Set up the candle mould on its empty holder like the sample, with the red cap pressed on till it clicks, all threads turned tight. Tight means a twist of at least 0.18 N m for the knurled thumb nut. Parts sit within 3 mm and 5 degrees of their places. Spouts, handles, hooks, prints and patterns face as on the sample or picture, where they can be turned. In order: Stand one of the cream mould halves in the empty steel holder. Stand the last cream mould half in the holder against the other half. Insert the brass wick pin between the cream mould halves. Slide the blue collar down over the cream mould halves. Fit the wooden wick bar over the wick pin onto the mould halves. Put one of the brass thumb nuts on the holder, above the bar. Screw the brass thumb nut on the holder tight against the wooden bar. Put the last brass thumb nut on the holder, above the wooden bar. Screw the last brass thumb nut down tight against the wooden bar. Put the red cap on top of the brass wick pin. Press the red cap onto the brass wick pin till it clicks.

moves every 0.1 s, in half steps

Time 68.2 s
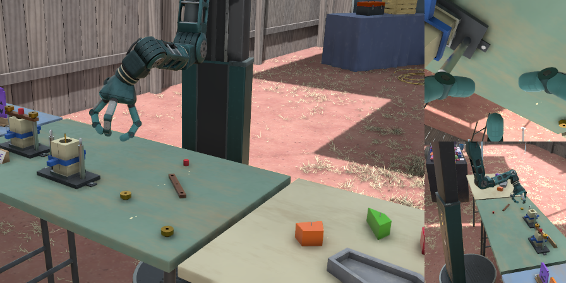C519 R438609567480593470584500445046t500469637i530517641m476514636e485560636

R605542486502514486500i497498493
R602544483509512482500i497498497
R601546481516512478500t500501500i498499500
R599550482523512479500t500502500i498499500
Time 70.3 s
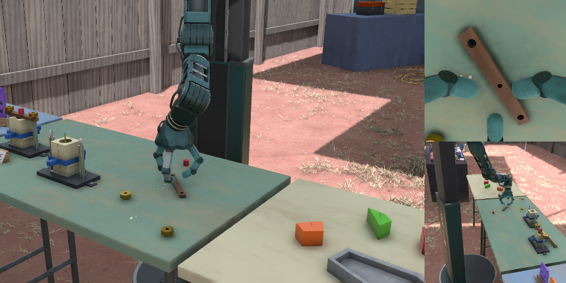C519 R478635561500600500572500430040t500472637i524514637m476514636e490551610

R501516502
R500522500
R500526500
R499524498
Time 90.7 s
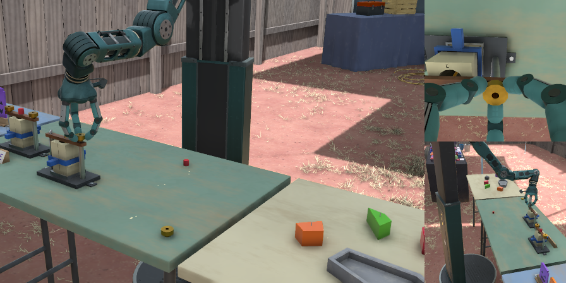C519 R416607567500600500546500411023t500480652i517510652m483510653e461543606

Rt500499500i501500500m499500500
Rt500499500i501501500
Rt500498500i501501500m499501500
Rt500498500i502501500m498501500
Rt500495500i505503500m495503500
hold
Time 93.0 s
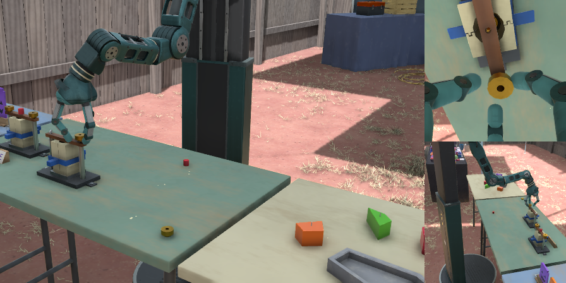C519 R417607563500600500597500524040t500473652i526515653m476514653e471555623

R530500480
R525500509
R501500533
R478500541
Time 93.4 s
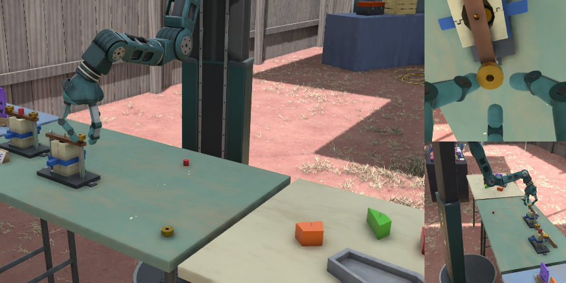C519 R420607565500600499597501524038t500472653i523513653m476514653e473556624

R486500548
R505502554
R501502540t500503500
R481500516t500504500
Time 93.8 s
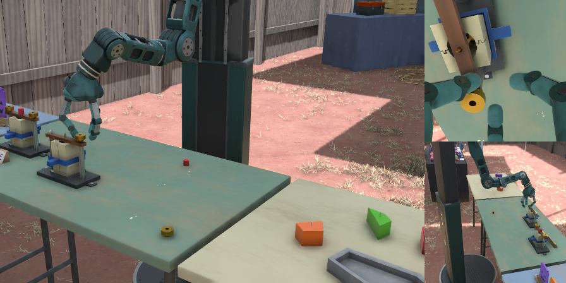C519 R418607574500600500597500524038t500473653i523513653m476514653e475558630

R475498482t500501500
R477500460
R464502465
R449500479m502499500
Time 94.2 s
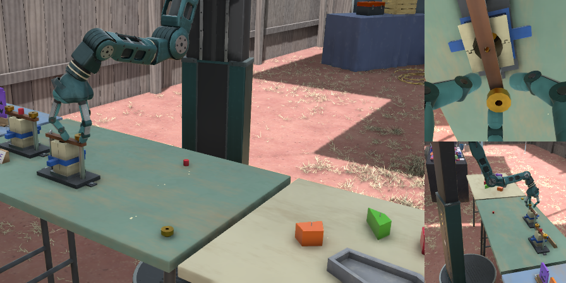C519 R412607568500600500597500524040t500473653i523513653m473515653e470555625

R467500481m503498499
R499500476m504498499
R529500487
R545500499
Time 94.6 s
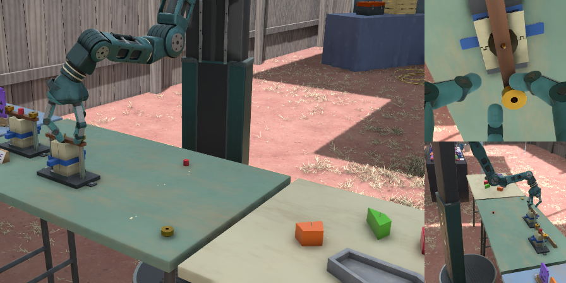C519 R412607565500600500597500523037t500473653i524514653m477513652e468553621

R549500486m499500500
R543500466
R535500480
R523500509i496498499
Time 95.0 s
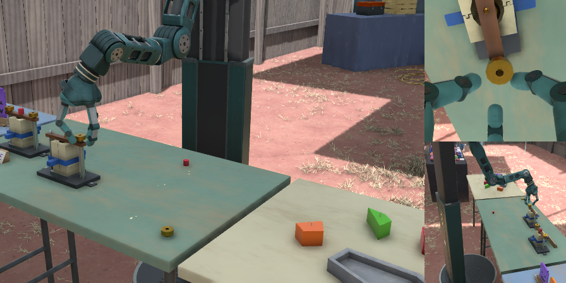C519 R420607562500600500597500524038t500473653i524514653m476514653e472554621

R499502532
R478500541
R487500549i501500500
R507500553
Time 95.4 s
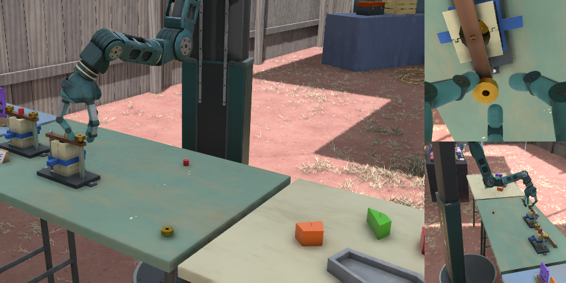C519 R418607570500600500597500524039t500470653i523513653m476514653e473556627

R501502540
R481500516t500504499
R473500483
R477500460t500500499
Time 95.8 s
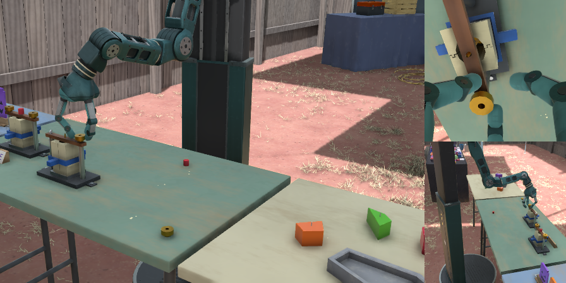C519 R416608572500600500597500523038t500474652i524514653m476514653e473557629

R465502464t500499500
R450500478t500499500m502499500
R466500482
R497500477m504498499
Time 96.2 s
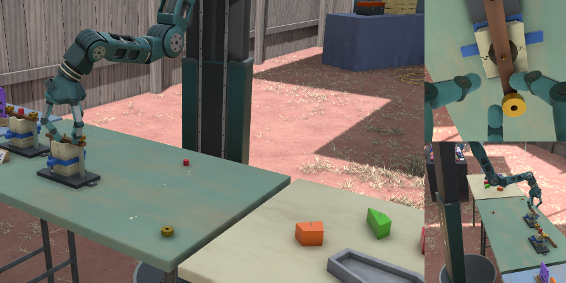C519 R409608566500600500597500523038t500473652i524514653m476514653e467553622

R528500485
R546500498m501500500
R550500488
R542500469i498499499
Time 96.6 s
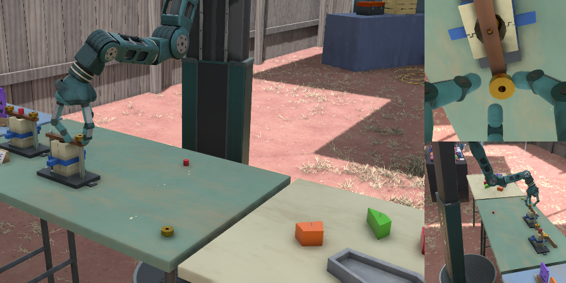C519 R417608563500600500597500524039t500473652i526515653m477513653e471554623

R535500480i497498499
R523500509i496498499
R499502532
R478500541
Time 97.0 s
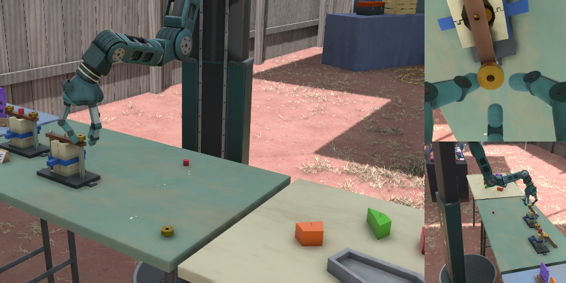C519 R420608565500600500597500524037t500472653i523513652m477513653e473556624

R487500549i501500500
R505500554t500502500
R501500540
R481500516t500504499
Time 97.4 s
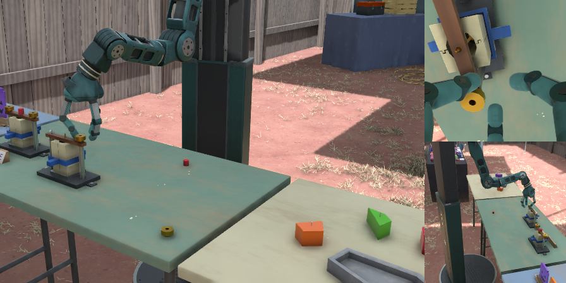C519 R418608574500600500597500524037t500473653i523513652m477513653e475558630

R473500483
R475502461t500500499
R465500464t500499500
R450500478m502499499
